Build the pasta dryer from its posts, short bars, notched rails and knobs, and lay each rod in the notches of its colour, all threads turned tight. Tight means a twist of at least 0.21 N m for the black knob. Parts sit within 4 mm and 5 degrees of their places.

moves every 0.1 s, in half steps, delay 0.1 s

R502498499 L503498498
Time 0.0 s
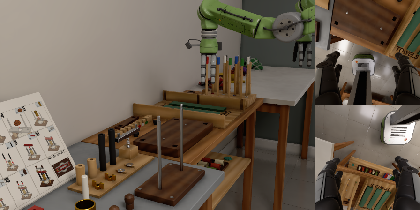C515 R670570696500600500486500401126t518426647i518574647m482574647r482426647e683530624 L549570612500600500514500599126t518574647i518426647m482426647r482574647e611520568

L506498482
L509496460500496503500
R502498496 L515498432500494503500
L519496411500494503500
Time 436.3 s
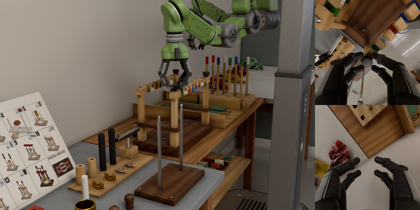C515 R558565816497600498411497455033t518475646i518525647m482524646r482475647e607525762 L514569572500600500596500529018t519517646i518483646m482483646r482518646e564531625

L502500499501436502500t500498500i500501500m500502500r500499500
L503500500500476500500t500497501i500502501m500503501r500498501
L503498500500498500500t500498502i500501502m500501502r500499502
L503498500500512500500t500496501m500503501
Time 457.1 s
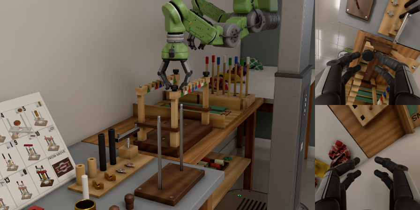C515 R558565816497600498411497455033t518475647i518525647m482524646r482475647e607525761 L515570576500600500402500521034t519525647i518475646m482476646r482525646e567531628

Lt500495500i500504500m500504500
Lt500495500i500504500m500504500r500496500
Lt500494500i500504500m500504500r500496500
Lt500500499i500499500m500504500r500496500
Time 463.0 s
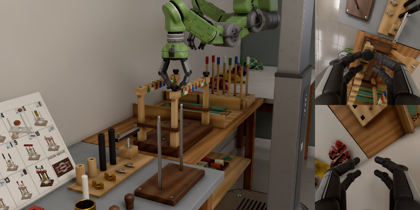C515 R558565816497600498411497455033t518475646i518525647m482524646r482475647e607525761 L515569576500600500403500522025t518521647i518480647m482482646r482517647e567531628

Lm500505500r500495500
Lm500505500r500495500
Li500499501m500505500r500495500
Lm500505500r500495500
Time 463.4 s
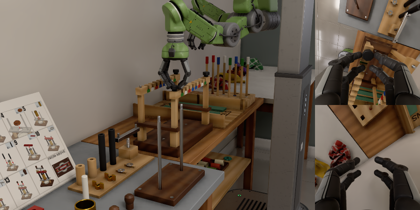C515 R558565816497600498411497455033t518475646i518525647m482524646r482475647e607525761 L515569576500600500403500522027t518522647i518479646m482488647r482512647e567531628

Lm500505500r500495500
Lm500505500r500495500
Lt500488496i500517494m500515492r500485492
Lt500497500i500503500m500503500r500497500
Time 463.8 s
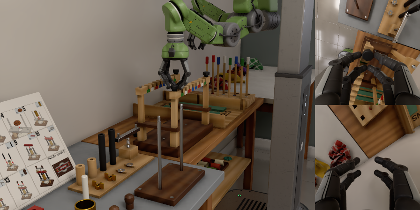C515 R558565816497600498411497455033t518475646i518525647m482524646r482475647e607525761 L515569576500600500403500522028t518522647i518478647m482493647r482507647e567531628

Lt500497500i500505499m500506498r500494498
Lt500485494i500521491m500522488r500477488
Lt500474487i500537480m500536474r500463474
Lt500470483i500541474m500541468r500459467
L503500500500504500500t500470484i500542474r500459467
L503498500500510500500
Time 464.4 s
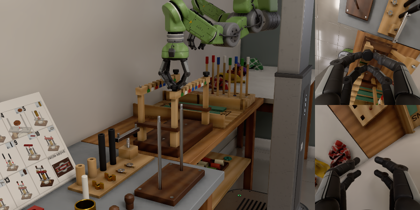C515 R558565816497600498411497455033t518475646i518525647m482524646r482475647e607525761 L515569576500600500403500523021t518518646i518482646m482495646r482504646e567531628

L504498499500520500500t501471485
L506498498500528500500
L509498498500532500500
L508498497500534500500
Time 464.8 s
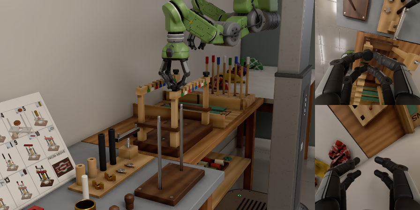C515 R558565816497600498411497455033t518475646i518525647m482524646r482475647e607525761 L516569576500600500406500535020t519518646i518482646m482495646r482504646e567530629

L506498495500534500500
L505498496500528500500
L503498498498518501500
hold
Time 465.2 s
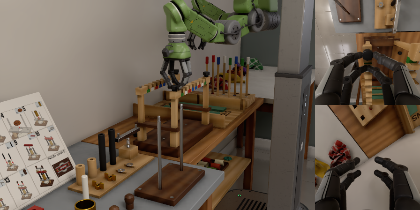C515 R558565816497600498411497455033t518475646i518525647m482524646r482475647e607525762 L517569576500600500416500555020t520518646i518482646m482495646r482504646e568528629

hold
L503498498501514502500
L505498496501528502500t498471485i501541475
L505498496500530500500i501541475e501500502
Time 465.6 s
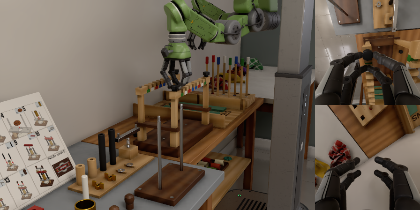C515 R558565816497600498411497455033t518475646i518525647m482524646r482475647e607525762 L517569576500600500420500560020t520518646i518482646m482495646r482504646e568528629

L505498496500526500500i502541475
L503498498500516500500i502541475
L503500500i502541475
Li502541475
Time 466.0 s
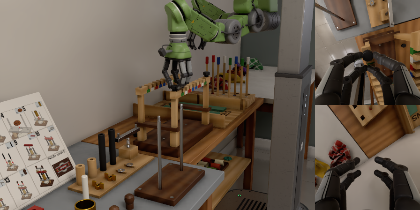C515 R558565816497600498411497455033t518475647i518525647m482524646r482475647e607525762 L517569575500600500431500572020t520518646i518482646m482495646r482504646e568528629

Lt498472485i502541475
Lt499478490i502533483m500533479r500467478
Lt500492497i501512496m500512494r500488494
Lt500501500i500500501m500499500r500501500
Lt500501500i500499500
Lt500501500i500499500m500499500r500501500
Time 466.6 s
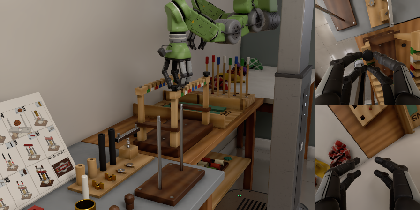C515 R558565816497600498411497455033t518475646i518525647m482524646r482475647e607525762 L517569575500600500431500572023t520520646i518481647m482493647r482506647e568528629

Lt500501499i500498499m500499499r500501499
Lt499505500i500495500m500494500r500506500
Lt499510501i500491500m500486500r500514500
Lt499507501i500494500m500485500r500516500
Lt499502500i500498500
